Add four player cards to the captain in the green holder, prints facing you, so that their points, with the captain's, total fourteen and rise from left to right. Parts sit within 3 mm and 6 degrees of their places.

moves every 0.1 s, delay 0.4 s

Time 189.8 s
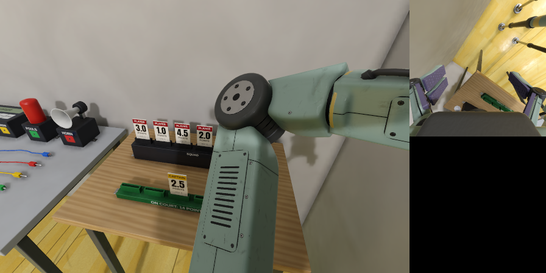C533 R578566264504599512411508455120e519531322

hold
R498499502500498500500
R494499506500496499500
R488498511500492497500
R482497517500488496500
R478496521500484496500
R476496524500483496500
R477496524500483495500
R476496524500482495500
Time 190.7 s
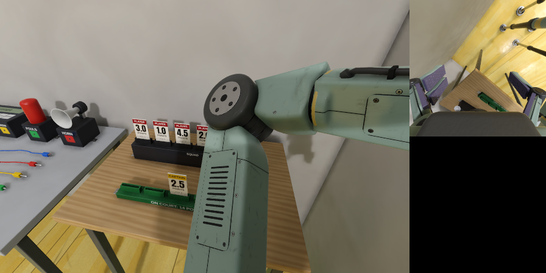C533 R574565267505599512416511447120e515531323

R475496524500482496500e458507498
R476496524500483496500e459508496
R476495524500483495500e455504490
R476495524500483495500e450500484
R476496523500483496500e455501483
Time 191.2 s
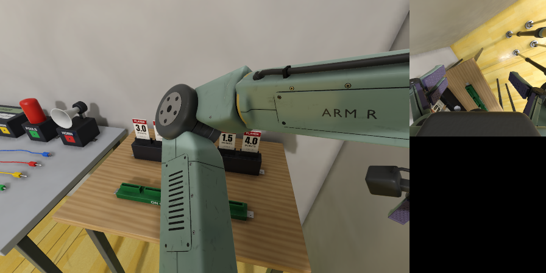C533 R561563280511598514439518423120e493536326

R476496524500482496500e454500477
R476496524500483495500e456502475
R476495523500483495500e464507480
R475495524500482495500e465505476
R475496525500482496500e464500470
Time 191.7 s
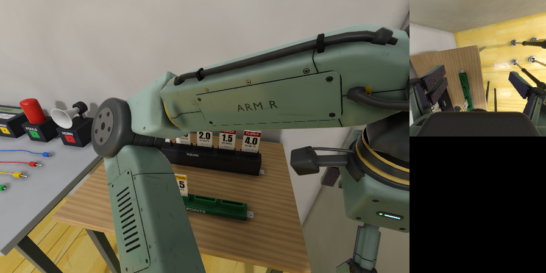C533 R548561293514597518469522407120e468539320

R475495524501483496500e469502472
R477495523501483495500e475504476
R477496524500483495500e474499469
R476496523500483496500e477499470
R476496523500483496500e482504478
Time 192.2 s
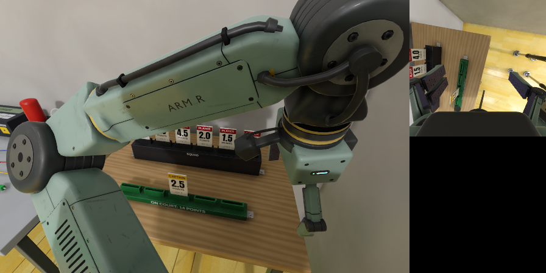C533 R534558307517596523504523403120e446541306

R476496525500482495500e484507482
R475495524500482495500
R476495523501483495500
R476496524501483496500
R475496524500482496500
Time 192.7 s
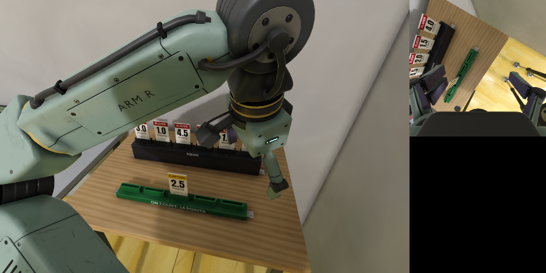C533 R521555320517594528537520409120e434542292

R476495523500483495500e493501486
R476495523500483495500e494500487
R475496524500482495500e495499489
R476496524501483496500
R476496524501483496500
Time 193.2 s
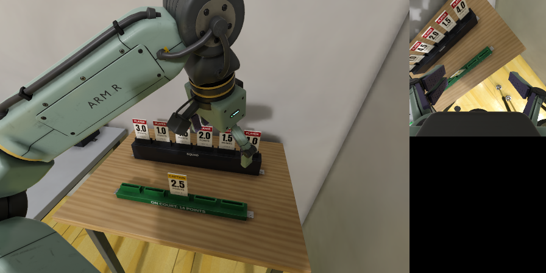C533 R508553332516593533566515427120e428545284

R476495524501482495500
R476495523500483495500
R476496523500483496500e500495494
R479497521500485496500
R483497516501488497500
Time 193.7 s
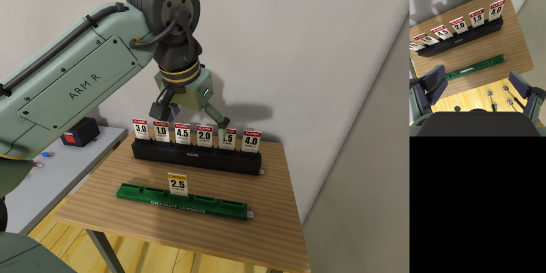C533 R494551346512592538588508453120e426545279

R488497511501491498500
R493498506500495499500
R497499503500498500500
hold
hold
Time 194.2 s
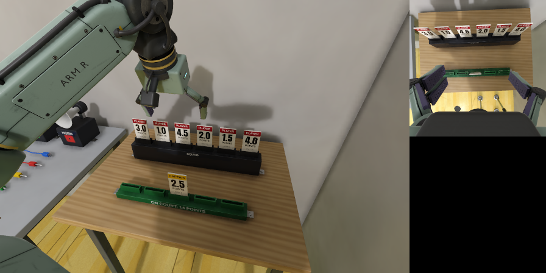C533 R483549356509591541598501478120e426544277

hold
hold
R496506508500500500460
R491512518500500500460
R485519528500500500460e499510508
R480523536500500500460e500512512
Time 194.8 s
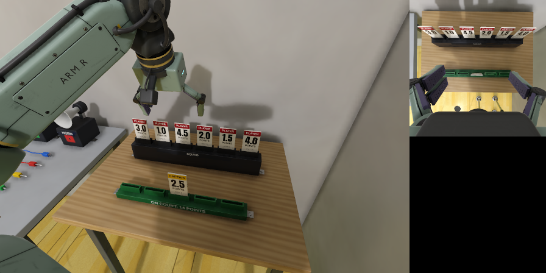C533 R481548358508591541598500481120e426543277

R479525539499500500465e502514516
R479527541e504514518
R478527541500500500500e505514519
R477526541e506514520
R478526541e507512519
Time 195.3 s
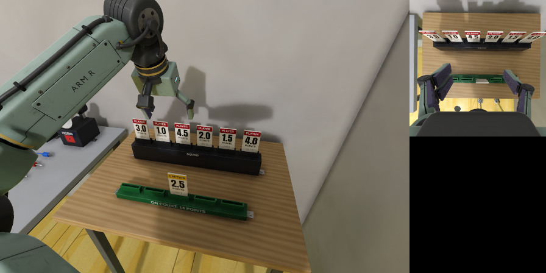C533 R475556369508591541598500481098e426547281

R479526539500500501500
R483521532
R488515524
R492508515501500500500
R495504508
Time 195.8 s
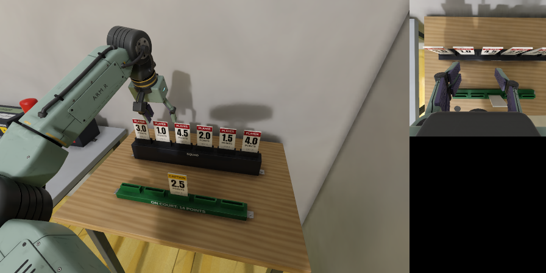C533 R463570391508592539598499481072e429555292

R498502503
hold
hold
hold
hold
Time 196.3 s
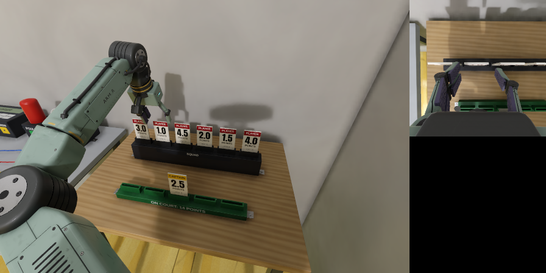C533 R457578402508592539598499480072e432558299

R500511505
R500522510
R501528513e502511506
R502529512e502509506
R502520508e501509504
R501513505
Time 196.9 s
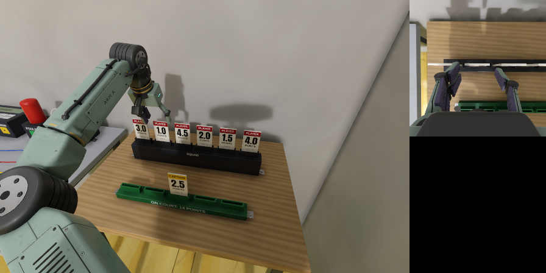C533 R457580403508592539598500481072e432560299

R501506502
R500502501
hold
R500499500500500500481
hold
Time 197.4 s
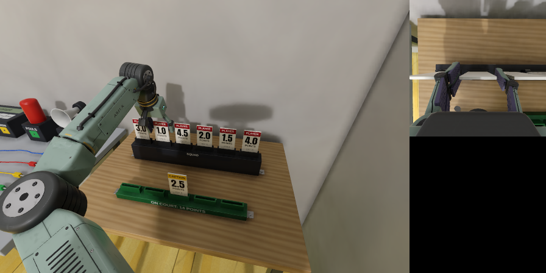C533 R458592409508592539598500480072e433565301

hold
hold
hold
hold
hold
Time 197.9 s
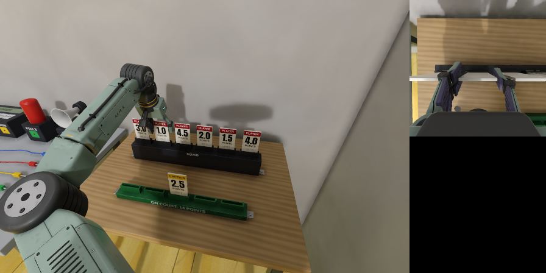C533 R458592409508592539598500481061e433565302

hold
R500490500
R499478499
R498470495
R495470489e499483494
R488480475e487489480
R481493461e476501466
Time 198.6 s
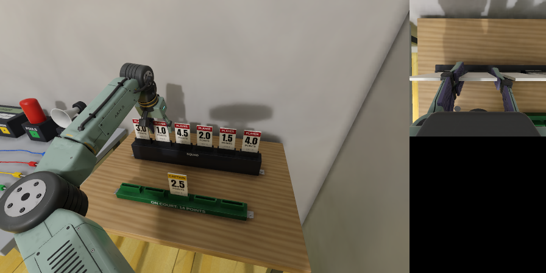C533 R458591409508592539598500481057e434565302

R477501453e472508459
R477503452e474510456
R478504453e478511458
R478505453e481511457
R480511454e484513458
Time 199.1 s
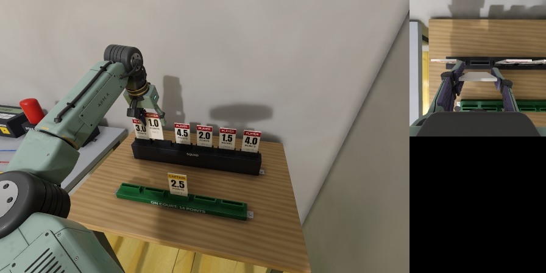C533 R453579398507592540598500481057e429559294

R484517458e487517461
R488524466e490521466
R493528478e494520476
R497530489
R499526496
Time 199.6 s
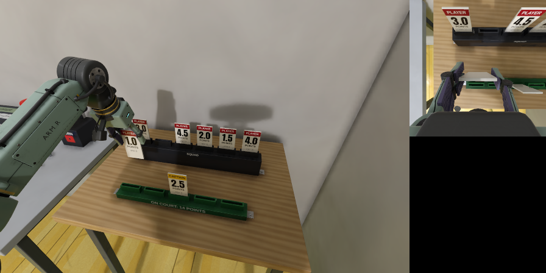C533 R441581373508591540598500481057e417565270

R500516499
R500509500
R500504500
hold
hold
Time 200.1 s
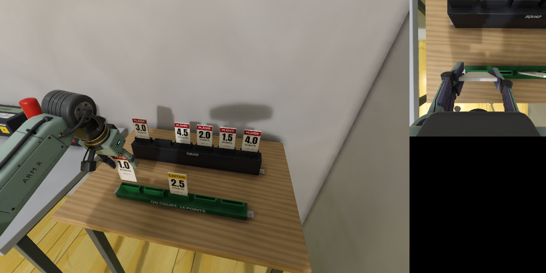C533 R438595362508592539598500481057e414575258

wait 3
R500501499
R500502499
R500504499
R500505500
R500505500
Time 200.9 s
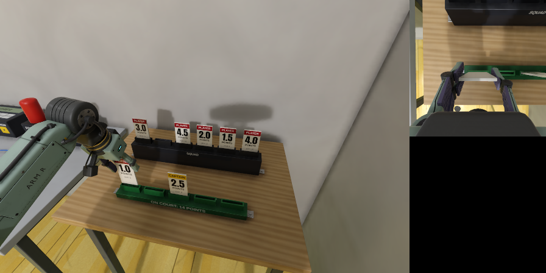C533 R438597362508592539598500481057e414577257

R500505500
R500505500
R500505500
R500505500
R500505500
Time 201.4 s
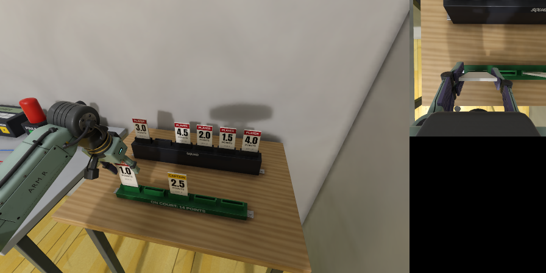C533 R438600362508592539598500481057e414579257

R500504500e500499499
R500504500e500498499
R500505500
R500506500
R500505500
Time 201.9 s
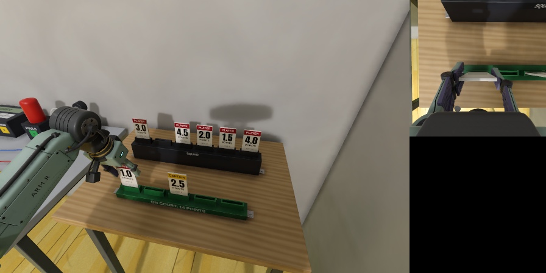C533 R438603362508592539598500481057e414581256

R500503499
hold
hold
hold
R500501501
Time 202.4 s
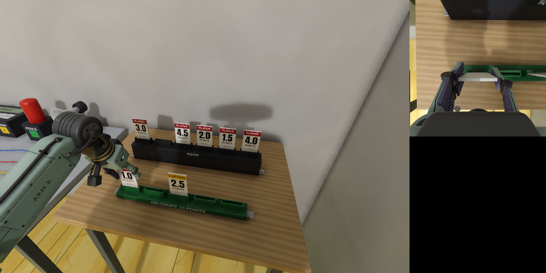C533 R438606362508592539598500481057e414582256

R500504501
R500504500
hold
R500501500
hold
R500500500
R500500500500500500510
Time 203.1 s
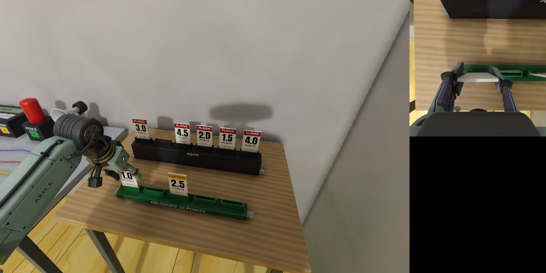C533 R438607362508592539598500480057e414583255

hold
R500500500500500500515
hold
hold
hold
hold
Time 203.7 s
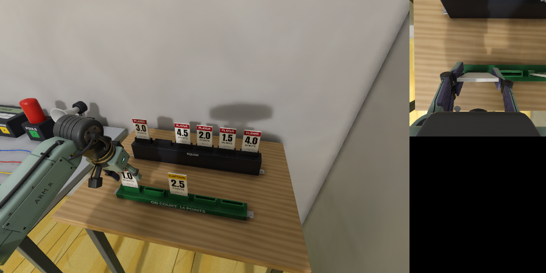C533 R438607362508592539598500481062e414583255

hold
R501491506
R503482513
R508475519
R514471524
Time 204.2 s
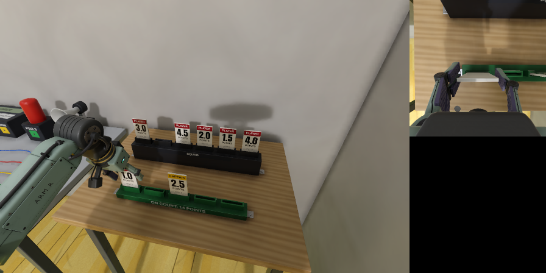C533 R438607362508592539598500480072e414583255

R526473524e507476530
R539480521e509477530
R545484520e511482531
R546486519500500500500e514484534
R546486519e516483534
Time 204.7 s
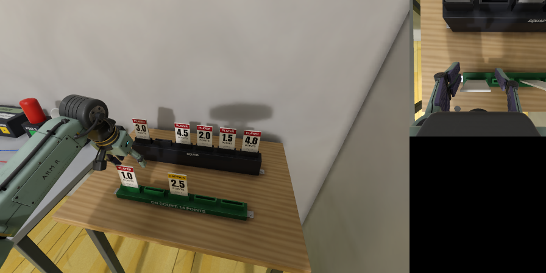C533 R441597370508592539598500480072e415576265

R548486518500500500500e518482533
R547486518
R546486518500500500500
R547486519
R543487518e525485529
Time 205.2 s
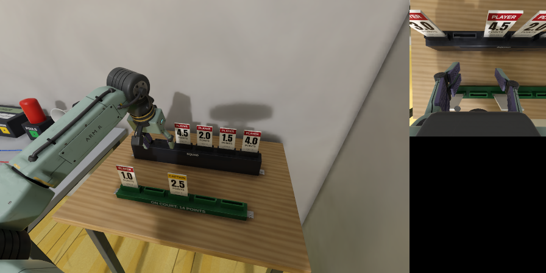C533 R465588381508592538598500481072e422565283

R535489514500500500500e522486522
R527491510e518490517
R516495506
R508498504
R503500501
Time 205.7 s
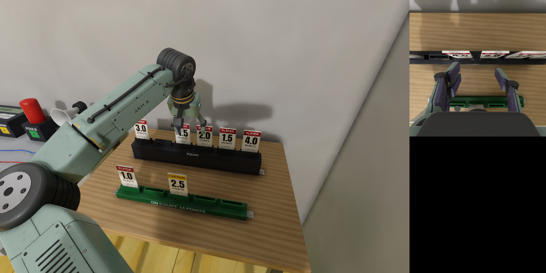C533 R490580391507592538598500481072e435557301

R501500500
hold
hold
hold
R501511505
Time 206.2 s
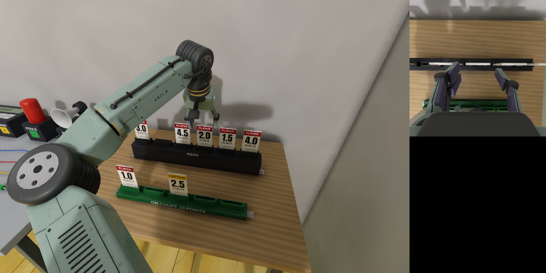C533 R498577394507592537598500481072e440554306

R501523510
R502530513
R503529513e502513506
R502522509e501508503
R500512505
R500505502
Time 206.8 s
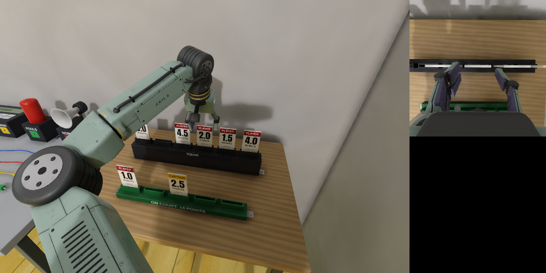C533 R499582397507592537598500481072e440557308

hold
hold
R500500500500500500481
hold
hold
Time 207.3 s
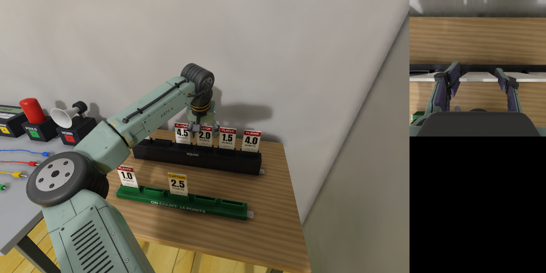C533 R499592401507592538598500481072e441561309

hold
hold
hold
hold
R500500500500500500495
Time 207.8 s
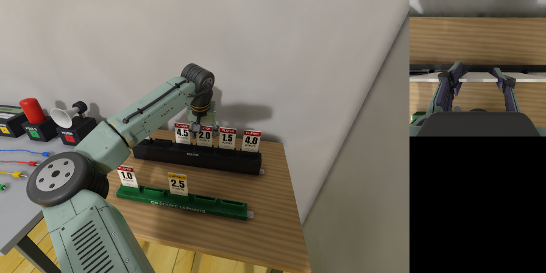C533 R499592401507592538598500481060e441561309

hold
hold
hold
hold
R500490500
R499479499
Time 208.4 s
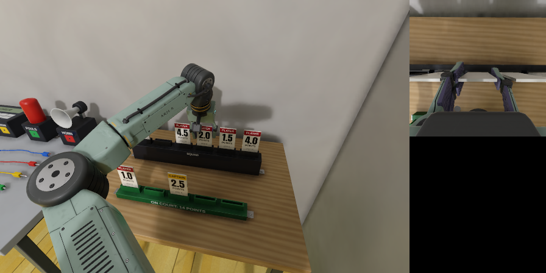C533 R499592401507592538598500481057e441561309

R497470497
R492469493e499483494
R481479483e487489483
R468491472e474500472
R463499467e469509466
R462502466e471510465
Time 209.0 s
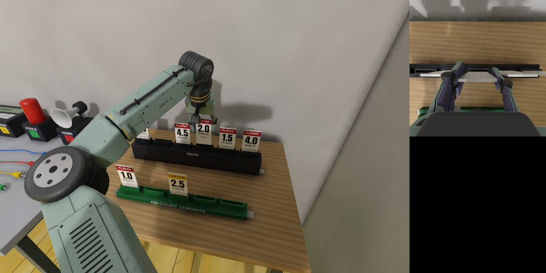C533 R499583400508592538598500481057e442558309

R462504466e474509464
R461504466e475509461
R462504466e478511461
R463505465e480513460
R469510465e483515461
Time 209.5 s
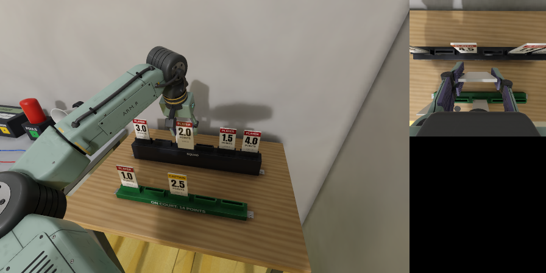C533 R481579384507592538598500481057e430558295

R475517465e486518463
R483524472e489520468
R490528481
R496528491
R499524497
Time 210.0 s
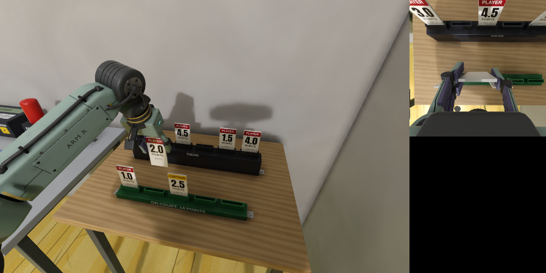C533 R462583365507592538598500481057e418565273

R500516500
R500509500
hold
hold
hold
